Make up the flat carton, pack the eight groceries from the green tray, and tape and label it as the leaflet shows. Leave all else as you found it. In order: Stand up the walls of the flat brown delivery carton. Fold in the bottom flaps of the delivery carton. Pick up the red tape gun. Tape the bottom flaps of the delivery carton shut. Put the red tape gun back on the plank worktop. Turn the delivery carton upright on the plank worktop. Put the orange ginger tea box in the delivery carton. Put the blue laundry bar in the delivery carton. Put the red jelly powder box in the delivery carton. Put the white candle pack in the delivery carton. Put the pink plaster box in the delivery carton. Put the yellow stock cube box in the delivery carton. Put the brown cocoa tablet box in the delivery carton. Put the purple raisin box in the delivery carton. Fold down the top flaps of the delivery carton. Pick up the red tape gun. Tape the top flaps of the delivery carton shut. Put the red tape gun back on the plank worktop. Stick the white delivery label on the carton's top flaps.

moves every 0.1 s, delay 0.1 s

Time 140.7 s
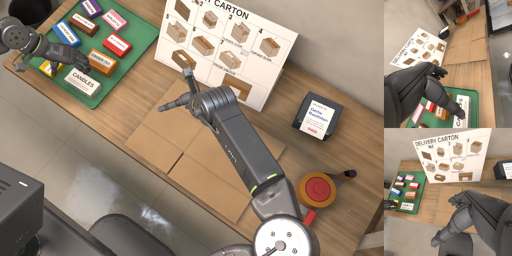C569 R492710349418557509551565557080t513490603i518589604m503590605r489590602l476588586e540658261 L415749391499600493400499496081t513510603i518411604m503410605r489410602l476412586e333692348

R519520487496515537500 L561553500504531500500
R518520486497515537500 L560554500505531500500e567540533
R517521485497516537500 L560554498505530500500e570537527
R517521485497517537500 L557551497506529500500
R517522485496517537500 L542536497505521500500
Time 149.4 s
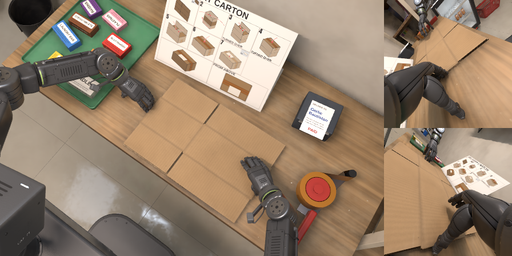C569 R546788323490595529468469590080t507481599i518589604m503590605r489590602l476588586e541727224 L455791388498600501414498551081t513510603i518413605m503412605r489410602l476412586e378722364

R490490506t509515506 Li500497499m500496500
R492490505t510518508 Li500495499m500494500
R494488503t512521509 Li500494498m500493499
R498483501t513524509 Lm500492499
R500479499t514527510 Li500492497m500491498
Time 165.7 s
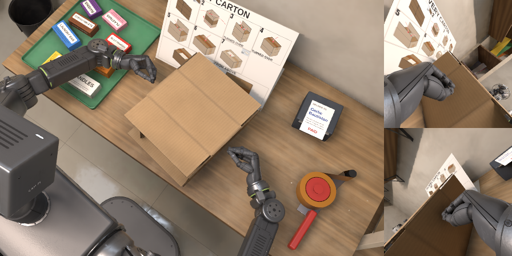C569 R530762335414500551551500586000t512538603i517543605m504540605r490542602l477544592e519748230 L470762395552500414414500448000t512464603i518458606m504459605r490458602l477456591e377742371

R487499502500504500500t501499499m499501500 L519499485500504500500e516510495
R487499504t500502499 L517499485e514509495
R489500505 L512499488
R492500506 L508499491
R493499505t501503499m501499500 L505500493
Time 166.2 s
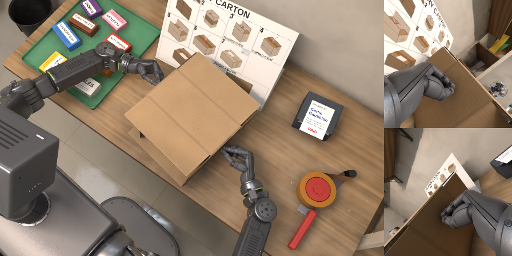C569 R527762336416500554554500584000t511534603i518540605m503541605r490542602l477544592e517749228 L476762390548500413413500452000t512464603i518458606m504459605r490458602l477456591e381745369

R494499505 L504500494
R494497504 L504497494i500501500
R494493503 L504493494
R496486504498499502500i501506502 L503486494497500502500
R498480505494499506500t501505498 L504479495494499506500i500498501m499498501
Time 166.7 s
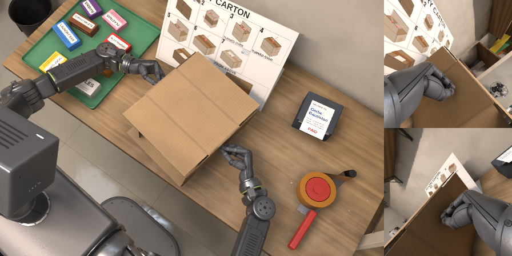C569 R526761337416500554554500584000t510532604i518535603m504539604r490542602l477544592e517749229 L477761390549500413413499451000t511466603i518461604m504462604r490460601l477456591e381745369

R500473508488498512500 L504473496488498511500t500498499i501498501m499497501
R502468511483496517500t504521491i500498499m500497499e537466502 L505468497482497517500i501497501
R504466513479496521500t507534481i499491494m501493496 L505466498478497521500
R506468514476496523500t508540475i499487491m501492495 L505467499476496523500
R506472514474496524500 L505472499474496523500
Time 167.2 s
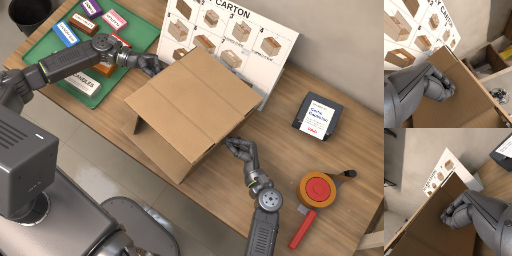C569 R528750340415493552548526584000t510537602i517534603m502538604r490542602l477544592e527740228 L478750391552494415417473451000t511467603i518463604m503462603r490460601l477456591e375739373

R505477514473496524500t508533478i499487492 L504476498474495523500t500498499i501495502e490468520
R504482514473496524500 L503482498473496523500
R503488513473496523500 L503487498473496523500
R503493513473496523500i499486491 L502494497473496523500
R502499513472496522500 L502499497473496523500i502495502
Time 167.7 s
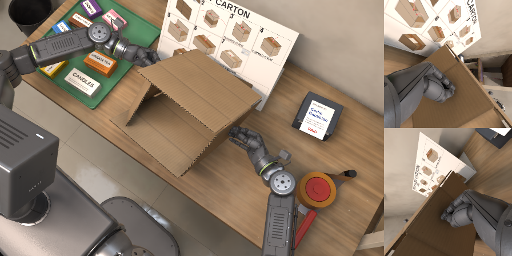C569 R532742345416483551528567569000t510541601i517535602m502540603r490542602l477544592e539727234 L479742393561483423435433464000t511467603i518462604m503461603r490460601l477456591e371727380

R501505512472495522500 L501505496472496523500
R500511511472495522500 L500510496472496523500t500499499
R499517511472495522500 L500517495472496522500
R498522510471496521500 L499523495472495522500i501495502
R497526509473496519500t508531479 L499526494474496520500
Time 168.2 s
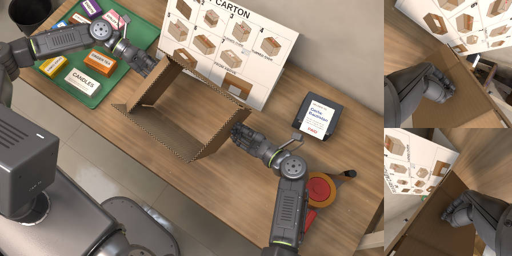C569 R535746349419476554499592540000t510541601i517535602m502540603r490542602l477544592e542723244 L478746393571477434462408491000t511467602i519462604m503461603r490460601l477456591e371722383

R496528507477496516500 L499528493477497517500
R496525506483497512500 L500525494483498512500e511504501
R495520504 L501520494
R497512501 L500512496
R500506498 L498506499
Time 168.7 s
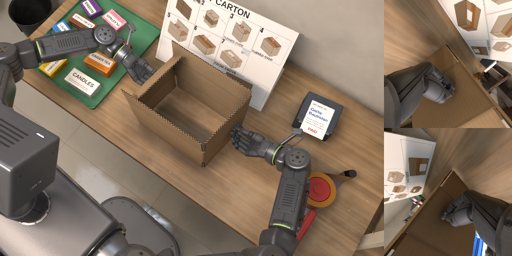C569 R535756351421475557481597515000t510542601i517535602m502541604r490542602l477544592e541725255 L477756393578476443480403514000t511467602i519461604m503461604r490460601l477456591e374723384

R507501493 L491501504
R516499487e504494499 L482499511
R524492480 L475492518t500492497i500504498m500502499
R527484476 L472483523t502478488i498513493m501506496
R522481478 L477480520t504467477i497520488m501510494
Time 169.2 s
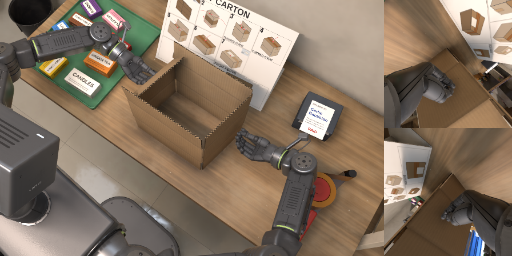C569 R540756347421476557480597514000t511545600i517535602m502541605r490542602l477544592e542724255 L472756397579476443480403514000t511464601i519459605m503459605r490458602l477456591e372722384

R514485485 L485485513t503477486i499514493m501508496
Rt508526481 L492493505500500500500t503485492i503509496m500506497
L497497501t502495497i503501500m499505498
Rt506519487i499489494m502491495 Lt501504501i502494503m502503499
Rt504511494i500494496m502494497 Lt499509503i501491504m502502499
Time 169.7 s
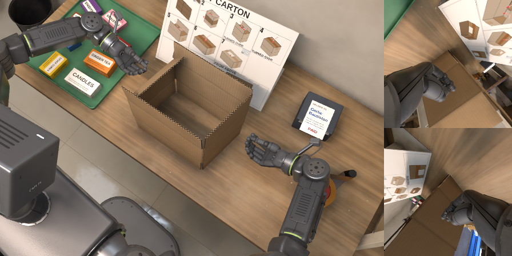C569 R545752342421476557480597514000t511546600i517536602m502541605r490542602l477544592e544721251 L467752401579476443480403514000t510458598i519465602m501457606r490458602l477456591e369719384

Rt502503500i501498498m501496498 Li500494503 B498500501
Rt500495503i502503501m499498499 B489497506
Rt500492504i503505503m500499500 Lt500502501i499500500m501502499 B476493513
Rt499492503 Lt501486494i498509496m501506497 B466490519
Ri501502501 Lt503473483i497517491m501510494 B466491519
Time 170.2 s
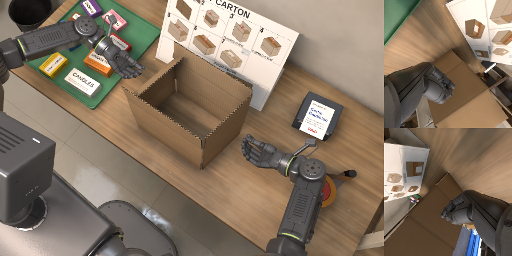C569 R541752340420476555480597513000t512545601i519539604m503542606r490542602l477544592e542721249 L461752397580476445480403514000t510466601i519459605m503458605r490458602l477456591e365719378

Rt498493502i501501501 Lt504472482i498517490m501510494 B477494512
L502502503t502481489i499509495m500509495
Ri501501501 Lt501491496i501501500m498508497
Rt497492502i501502501 Lt501500500i502495503m500506497
Ri501502501 Lt501507503i503492504m501504498
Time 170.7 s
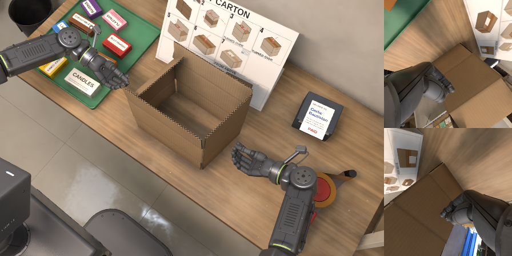C569 R535752336418476552479597513000t512544601i520540605m503542606r490542602l477544592e538721245 L454752390582476448480403514000t508459598i517466602m502455607r490458602l477456591e357720367

hold
Rt497494502
Lm501503499
Ri501502501 Li499500500
Li499501500
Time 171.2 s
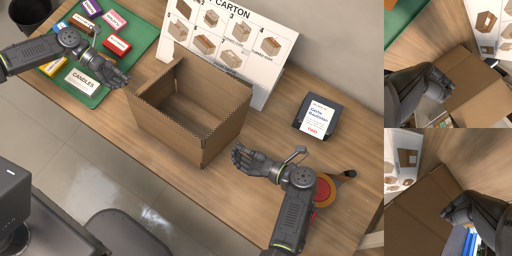C569 R535752335418476552480597513000t512543601i521540605m503541606r490542602l477544592e538721244 L454752390582476448480403513000t509464601i519459605m503458606r490458602l477456591e357719367

Ri502502501
Rt496494502
Li500501500
Rt496494501
hold
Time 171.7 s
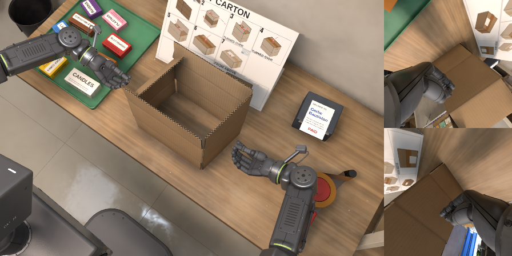C569 R535752335418476552480597513000t512543601i522540605m503541606r490542602l477544592e539721244 L454752390582476448480403513000t509465601i518459605m504458606r490458602l477456591e357719367

R500499500500500499500 L500499499501500500500
R503499509501499490500t496492502i501503501m500502500r500502500l500502500 L501498499509504500500t499509503i501492502m499493501r499492502l498493502
R508499521503497478500t496488503i501508502m499507501r500506500l500505500 L502496499520508501500t499528504i501473504m499474503r499477504l496475502
R512498531504494468500t496484503i501511502m499512502r500507500l500509500 L503496501530513501500t497545501i500455501m500457501r499458501l498464498
R515497536504493463500t496484503i501511501m499509501r500508500l500507500 L503495502535515501500t501539498i500461499r500460498l501468495
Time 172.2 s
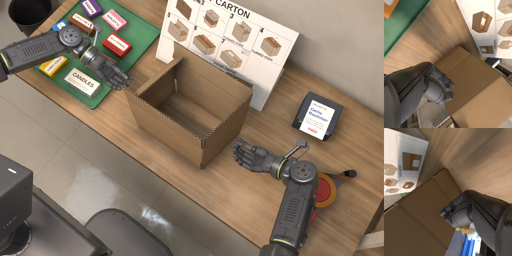C569 R536752339415486550492599514000t511538602i522543606m502544606r490545602l477547592e539720247 L454751389579482441480402503022t508480605i519448608m503444608r488444605l473442594e357719368

R515494535504491461500t499491501i501511501m501505499l500506500 L503495503536517501500t502525497i498474497r501473496
R515492533505490461500t501497500i500508500 L502494503536517500500t504509498i499487497m500489497l503491496
R513491530505487461500t502500500i499506500 L501493503536518500500l501493496
R511490527504485462500t502500500i499505499 L500493503535519500500t502500500
R509490523503483463500i499502498 L499493503535520500500
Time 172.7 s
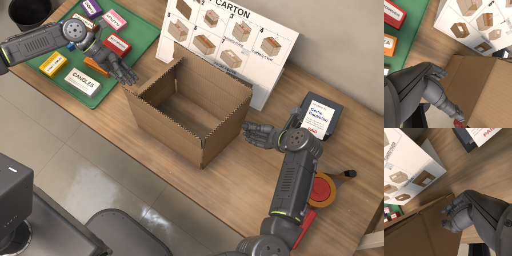C569 R542752352412529538539589523012t509526604i521551608m503552605r490552602l477554592e539712259 L455751391563517424476411461081t510512602i518413605m503411606r489410602l476414587e359714370

R507490519502481464500t502500500i499501498 L498492503534521499500
R505490515501479465500i498499499e497476522 L497492501533523499500t501500501
R504490511501477466500t501500501e497479517 L496492501532523498500
R504490507500476467500e498479515 L496492499531524497500
R503490504500474469500 L495491499530525496500t501499501
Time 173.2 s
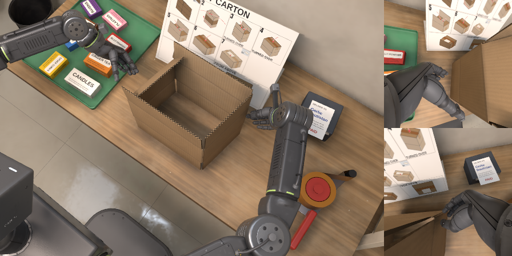C569 R546749359428567516567562540013t511526604i519552606m503552605r490552602l476554592e538703268 L453749392540552424458437435081t512512603i518413605m503410605r489410602l476413586e359711372

R503489501499473470500t501501500i499500499 L494491497529527495500l500499499e496491501
R502488498498471471500 L493491496529528494500
R503487495498470472500 L492491495527528493500
R503487492498469474500 L491491494526529492500
R502486489498469476500 L491491493523528490500
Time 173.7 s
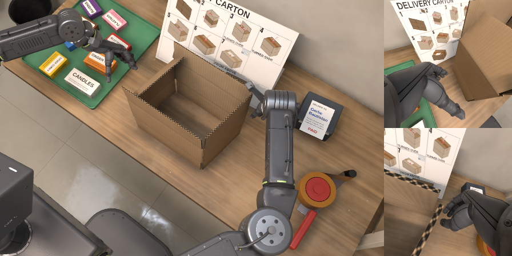C569 R548746358459591492567535566012t512527604i518551605m503552605r490552602l476554592e538697270 L450747391520577439429468437081t513511603i518413605m503410605r489410602l477415587e356707372

R502486487497468477500 L492491493522528489500
R501485485497467478500 L493491492520526489500
R501485482497466479500 L493491493518525488500
R499484480497465481500 L494492494516524488500
R497483477497464483500e508490478 L494492495515523488500
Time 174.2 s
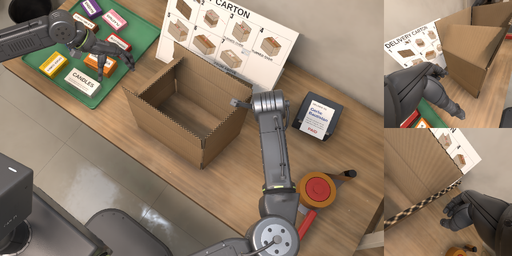C569 R550741352497598479540521589012t512527604i518552605m503552605r490552602l476554592e541693266 L447744390513590458407496462081t513511603i518413605m503410605r489410602l477415587e352707370

R495482474498463485500e509489473 L495492497514522487500
R492482471498462487500e509491470 L497492498512521487500
R487483469498462491500e508493467 L498493499511520486500
R484483467498463495500e506493468 L500493500510520486500
R479483467499464501500 L501494500509520485500
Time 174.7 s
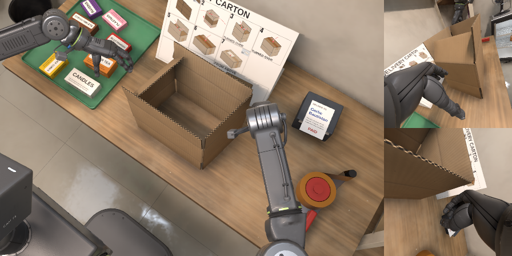C569 R548734342526595482494520598012t512527604i518552605m503552605r490552602l476554592e544689254 L446741390519593470402518492081t513511603i518413605m503410605r489410602l477415587e349707368

R474483467500465507500 L503494501508520484500
R470482469501468513500 L504494501506520483500e513513502
R467481470501470518500 L506494501505521482500e517513503
R466479474502473522500 L507494500504521480500
R466476477503475525500 L508495499503522477500
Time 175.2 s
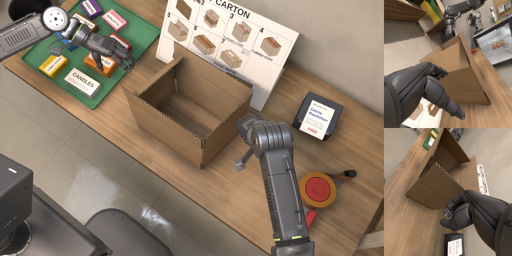C569 R537727331521598495449515585012t512527604i518552605m503552605r490552602l477554592e545688241 L448739390532590471410539522081t513511603i518413605m503410605r489410602l477415587e352712368

R474480484503482521500 L509494499502522474500
R484487490 L509494498501522472500
L507495498501517477500
hold
L501498498
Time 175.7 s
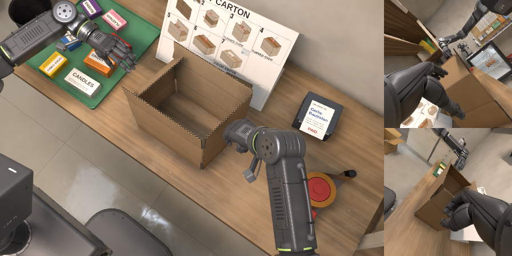C569 R529721326501600500432500574012t512527604i518552605m503552605r490552602l477554592e546689237 L452736390551577461437564545081t513511603i518413605m503410605r489410602l477415587e362720369

hold
R499499499
hold
Li500498499
Lt500504499i500493497m500497499r500499499
Lt499511494i500486492m500491494r500494497l499495497
